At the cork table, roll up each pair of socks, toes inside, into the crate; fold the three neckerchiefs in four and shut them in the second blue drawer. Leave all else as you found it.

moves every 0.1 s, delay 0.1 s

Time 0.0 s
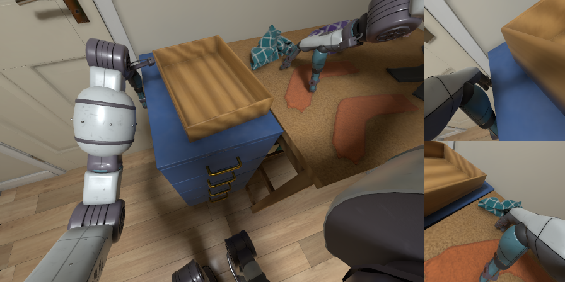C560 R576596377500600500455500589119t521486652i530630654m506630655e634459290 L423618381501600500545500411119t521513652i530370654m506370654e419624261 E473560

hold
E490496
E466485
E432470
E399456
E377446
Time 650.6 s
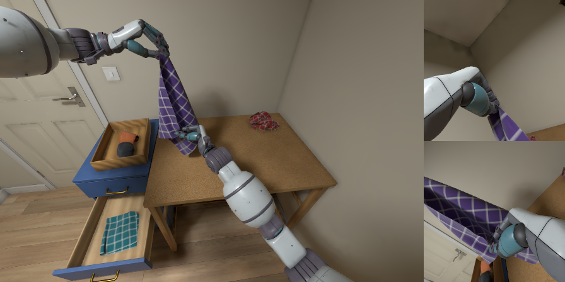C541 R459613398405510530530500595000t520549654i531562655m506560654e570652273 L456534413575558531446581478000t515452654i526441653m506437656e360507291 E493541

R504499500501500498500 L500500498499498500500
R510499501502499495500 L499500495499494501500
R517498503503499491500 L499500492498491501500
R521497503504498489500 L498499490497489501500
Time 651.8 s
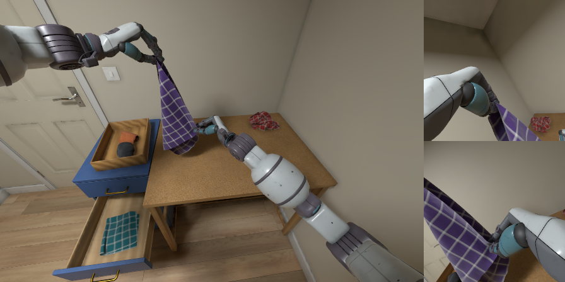C541 R481611402413541529520476595000t520549654i532562655m506560654e601634286 L452536404555566551457575449000t516451654i526440654m506437656e346508273 E493541

R525488507505498488500 L494509486497487502500
R525487508504498488500 L494512485497487502500
R527485509504498488500 L494512485497487502500
R528484509504498488500e531462513 L493514486497488502500
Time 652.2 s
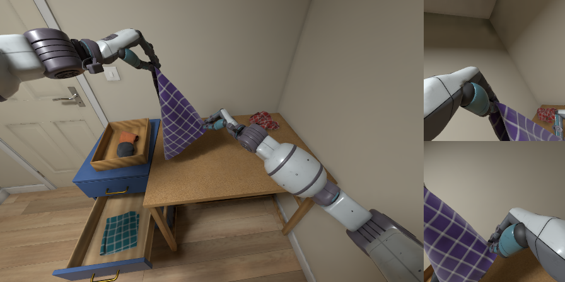C541 R492607405421553530513466593000t520549654i532562655m506560654e614623290 L449540398544570556466571439000t516451654i526439654m506437656e340520267 E493541

R523486508504498490500e525466510 L494511488497490502500
R517490506503499492500 L496509490498492501500
R509495503 L498504495
L499504498499498500500
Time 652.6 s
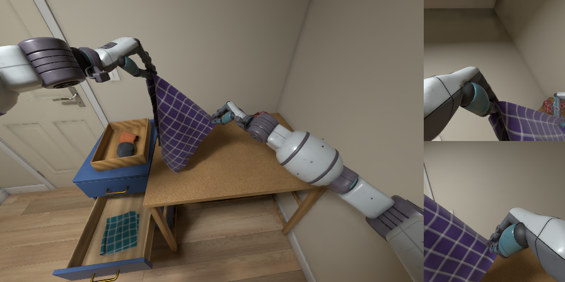C541 R501603408428561532506460592000t520550654i532562655m506560654e623611294 L447545394535572559473568432000t516451654i526439654m506437656e337527264 E493541

hold
hold
hold
hold
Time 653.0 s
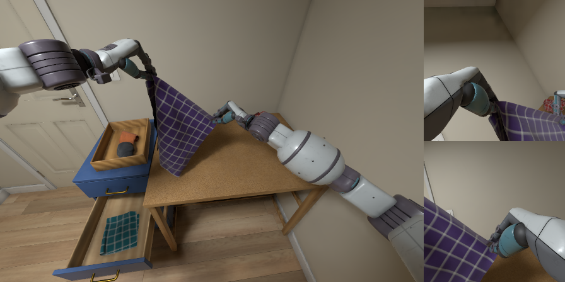C541 R501603408428562531506460592000t520550654i532562655m506560654e624610294 L447545393535573559474568431000t516451654i526439654m506437656e337528264 E493541

hold
L500499500
hold
hold
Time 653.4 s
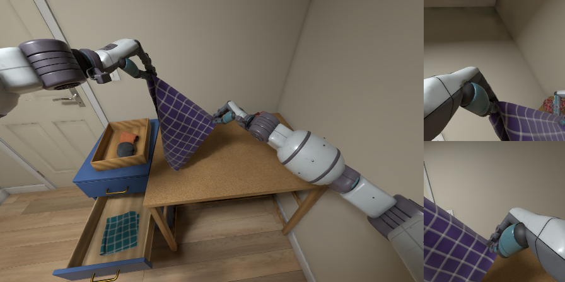C541 R501603408428562531506460592000t520550654i532562655m506560654e624610294 L447545393535573559474568432000t516451654i526439654m506437656e337528264 E493541

hold
hold
hold
Re496506499
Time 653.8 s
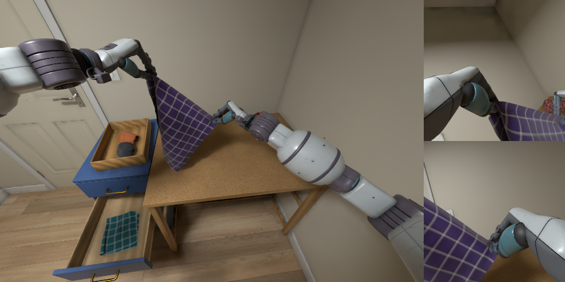C541 R501603408428562531506460592000t520550654i532562655m506560654e624610294 L447545394535573559474568432000t516451654i526439654m506437656e337528264 E493541

Re489517495
R499500500e482526492
Re479529491
Re477529490
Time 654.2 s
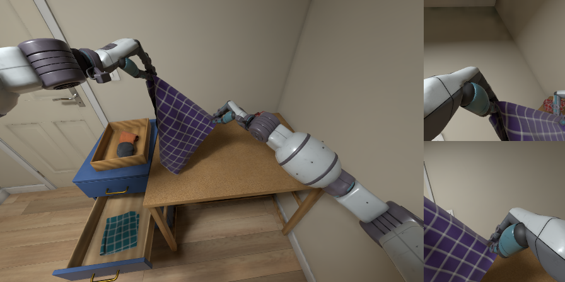C541 R501602408428561531506461592000t520550654i532562655m506560654e621615292 L447545393535573559474568432000t516451654i526439654m506437656e337528264 E493541

R500501500500500499500e477527490
Re484517494
hold
hold
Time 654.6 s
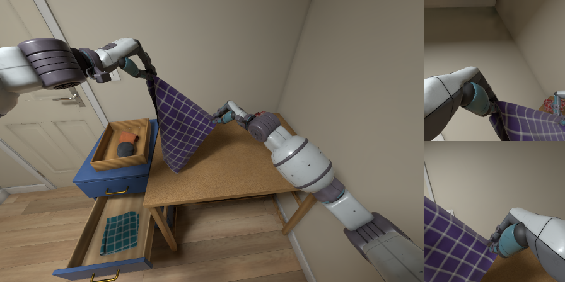C541 R501603408428562531506461592000t520550654i532562655m506560654e612625289 L447545393535573559474568432000t516451654i526439654m506437656e337528264 E493541

hold
hold
hold
hold
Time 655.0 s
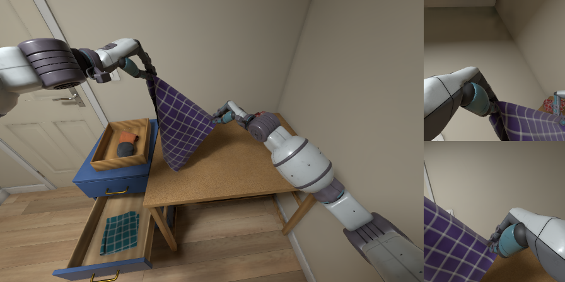C541 R501603408428562531506460592000t520550654i532562655m506560654e612625289 L447545393535573559474568432000t516451654i526439654m506437656e337528264 E493541

R506495502501499497500 L500505497499497501500
R512489504503499494500 L500511493498494501500
R518482506504498491500 L501516489497490502500
R519481506504498489500 L501520488497488502500
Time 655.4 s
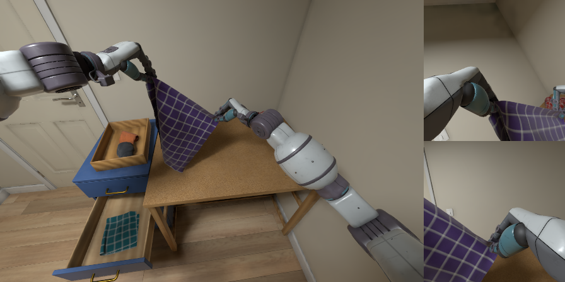C541 R504600409431565532503458591000t520550653i532562655m506560654e615622290 L446548392531574560477567429000t516451654i526439654m506437656e337529264 E493541

R520478506505498488500 L502520488497487502500
R519480506505498488500 L502521489496487502500
R517480505505498488500 L503519490496487502500
R516480504504498488500 L503519490496487502500e507500515
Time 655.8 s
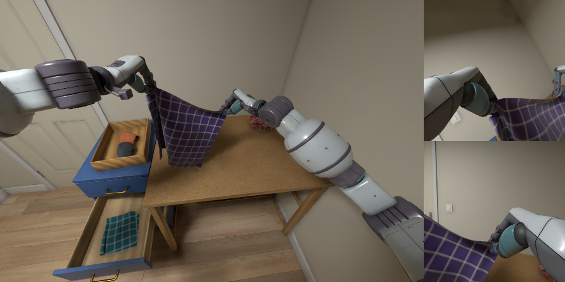C541 R513592412442573535493452587000t520550653i532562655m506560655e622612295 L446556387518578560489563423000t517451654i526438654m506437656e337532266 E493541

R514481503504498488500i497481492 L504518491496487502500e509497518
R513482502505498488500 L505517491496487503500
R512483501505498488500 L506517492496487503500
R512484501505498488500 L508517493496487503500
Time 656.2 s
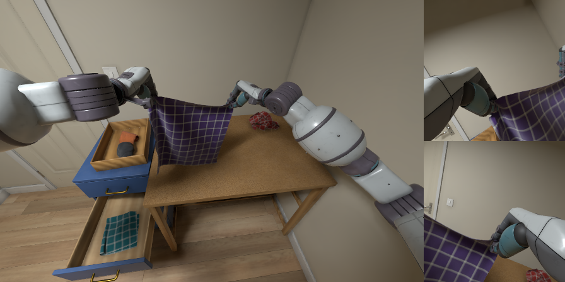C541 R519585413454580539482448584000t519550653i530563655m506560654e627602298 L447564383506581559502559419000t517451654i526438654m506437656e341532273 E493541

R511483501505498487500 L509516494496487502500
R509485500504498487500 L511516495496487502500
R508484500504498488500 L513516495496487503500e526496536
R507486500504498489500 L514514496496487503500e528495536
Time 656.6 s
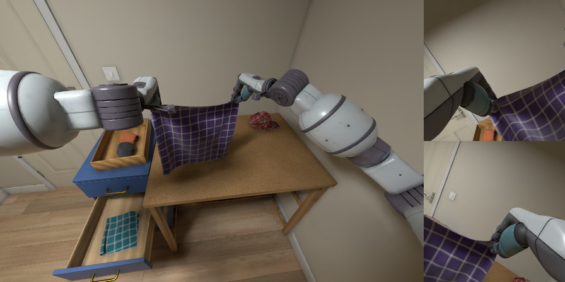C541 R524579413467584543471447580000t519550653i529563655m506560654e630594301 L450570380494584555515555418000t517451654i526437655m506437656e348533284 E493541

R506489500504499491500 L512510497497489502500e525496530
R504491499503499493500 L509507498498492502500
L505505499
hold
